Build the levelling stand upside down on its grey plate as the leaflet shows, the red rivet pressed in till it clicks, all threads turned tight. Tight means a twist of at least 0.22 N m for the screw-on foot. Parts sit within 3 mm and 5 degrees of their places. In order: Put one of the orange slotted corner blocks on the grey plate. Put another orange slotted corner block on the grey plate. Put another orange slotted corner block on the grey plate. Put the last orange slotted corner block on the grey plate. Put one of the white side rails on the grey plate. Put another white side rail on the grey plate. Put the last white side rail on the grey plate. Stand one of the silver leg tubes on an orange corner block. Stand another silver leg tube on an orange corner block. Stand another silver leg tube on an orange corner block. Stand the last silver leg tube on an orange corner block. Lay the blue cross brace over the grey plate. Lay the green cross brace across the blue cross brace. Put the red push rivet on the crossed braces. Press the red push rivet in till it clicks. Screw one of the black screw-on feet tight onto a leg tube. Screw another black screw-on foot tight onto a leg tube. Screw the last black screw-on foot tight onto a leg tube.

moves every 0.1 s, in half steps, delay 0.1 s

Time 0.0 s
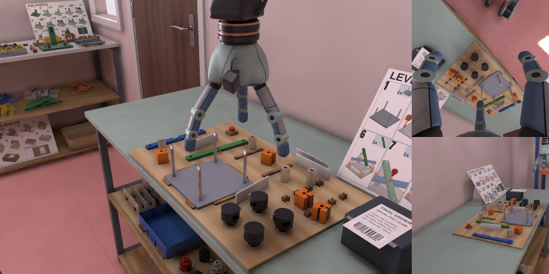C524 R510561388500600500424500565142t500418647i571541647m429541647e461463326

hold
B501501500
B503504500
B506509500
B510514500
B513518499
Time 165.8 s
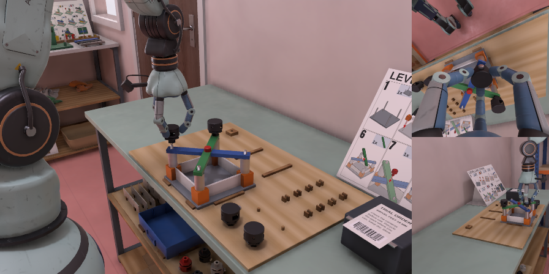C524 R475588459501600500535500594034t500478646i523513646m477513647e442463409

hold
hold
R500504497
R500506497
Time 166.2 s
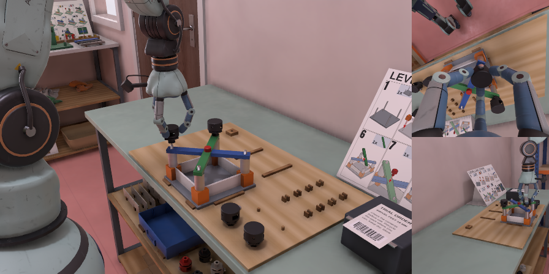C524 R475588459500600500535500593035t500477647i523513646m477514647e442463409

R500508497
R500510500
R500508500
R500506500500504500500
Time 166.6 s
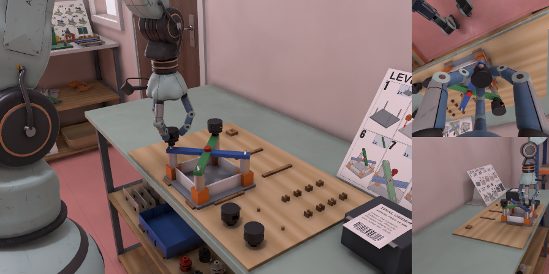C524 R475590458500600500536500593035t500477647i523513646m477514647e443464410

R500504500500528500500
R499502502500554500500
R499500502500576500500
R499500502500590500500
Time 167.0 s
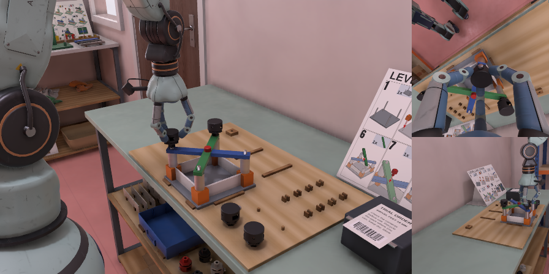C524 R475591458500600500561500579035t500477647i523512646m477513646e443464411

R499500502500596500500t500508497i493497498m508494497
R500500503500598500500t500509496i491497497m509493496
R500500503500600500500t500510496i490496497m510492496
R500500503500600500500
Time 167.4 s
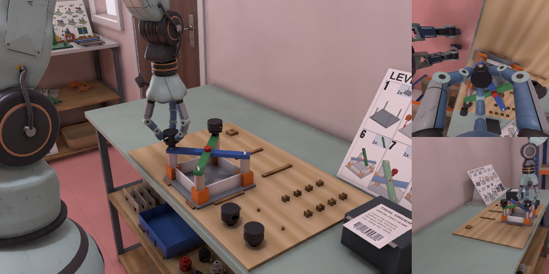C524 R475591459500600500596500528035t500477647i523513646m477513646e443464411

R500500503500600500500
R502500501500592500500
R500500500500556500500
R500500500
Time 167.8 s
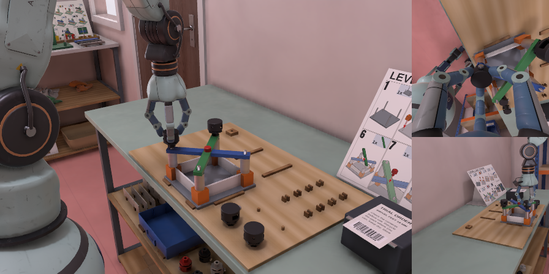C524 R475591459500600500588500452034t500477647i523513646m477513646e443464411

Rt500508497i493496498m508494497
Rt500507497i495497498m507495497
Rt500505498i496498499m505496498
R501500498t500502499i498499499m502499499
R507500498t500499500i501500500m499500500
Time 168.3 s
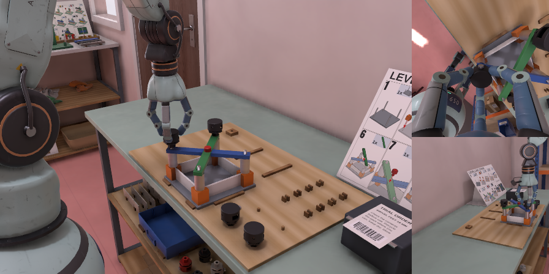C524 R475591459500600500586500449035t500477647i523513646m476513647e443464411

R523500498t500497500i502502500m497502500
R541498500t500496500i504503500m496503500
R555500506t500485498i514509500m486509500
R563502505t500484497i515509501m486509500
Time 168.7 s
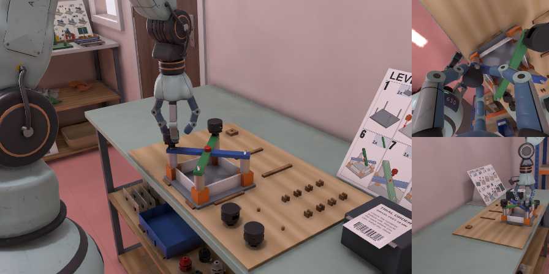C524 R482591460500600500586500449053t500461649i527516646m471516647e446465413

R561502488t500487496
R549500468t500492498
R527500450t500501500
R504500441t500506501
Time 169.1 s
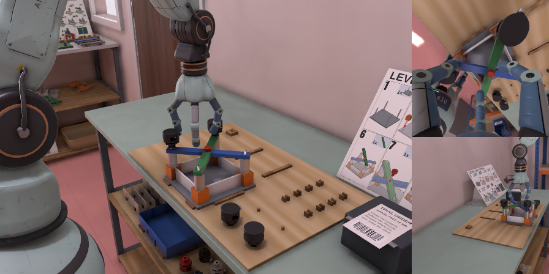C524 R493591454500600501586500449079t500449645i539523647m461523647e450466412

R473500445t500505502
R453500459t500502501
R443502485
R443502510
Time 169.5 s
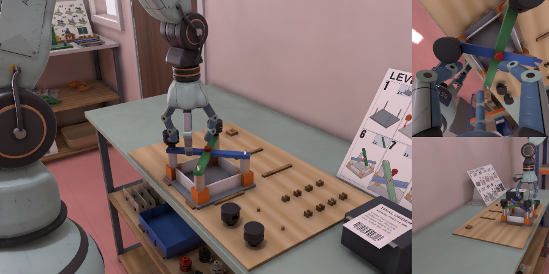C524 R485591446500600501586500449074t500456646i539523647m460523647e444463406

R457500534t500498501
R473500553t500497501
R499502558
R526502554t500497500
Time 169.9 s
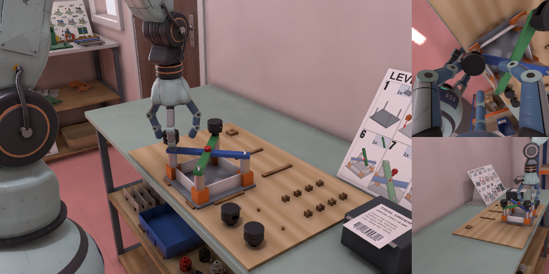C524 R478591454501600500586500449075t500456647i539523647m460523647e443463408

R548502536t500497500
R557500513
R554500484
R543500463
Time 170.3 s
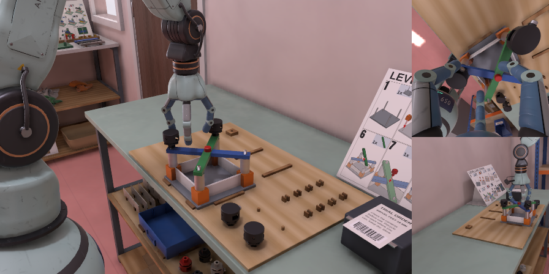C524 R490591459500600500586500449078t500451647i539523647m460523647e449467414

R524500448t500503500
R499500440
R469502449t500503499
R449502464
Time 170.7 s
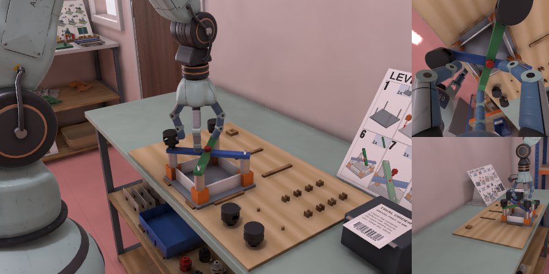C524 R490591448500600501586500449075t500455647i539523647m460523647e447464408

R442500492
R445500517t500498500
R459500538
R477500554t500496501
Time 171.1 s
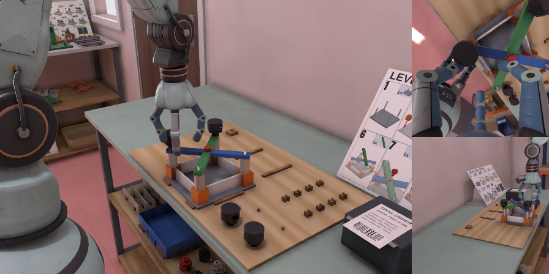C524 R479591450501600500586500449074t500457646i539523647m460523647e443463407

R506502559t500496501
R531502551t500496501
R550502530
R559502507
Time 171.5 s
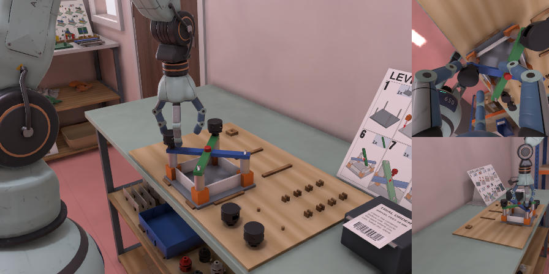C524 R484592460500600500586500450077t500451647i539523647m460523647e447466413

R553500479
R541500459t500502500
R517500444t500503500
R491500441t500504499
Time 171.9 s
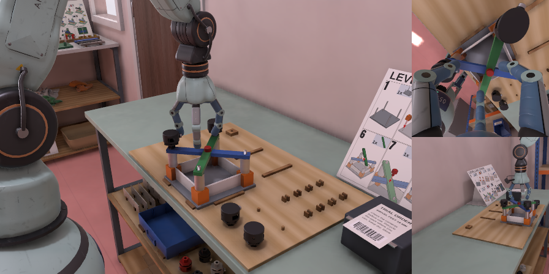C524 R493592454500600501586500449078t500451647i539523647m460523647e450467413

R464500453
R447500470
R443502497
R446502523
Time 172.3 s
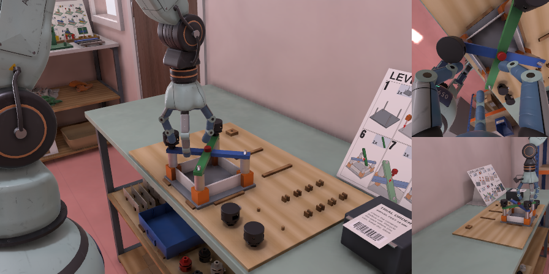C524 R483592446500600501586500449074t500456646i539523647m460523647e444463407

R465500544
R483500553t500497501
R494502536
Rt500497501
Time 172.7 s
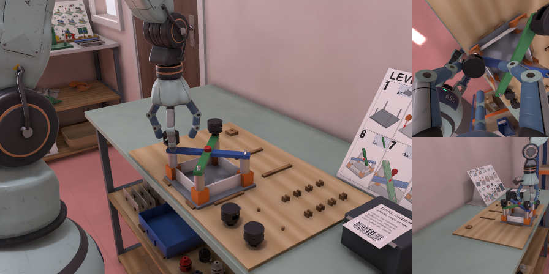C524 R478592455501600500586500449075t500455646i539523647m460523647e444463409

hold
R500498500
R502500504500502500500
R519500521t500501500
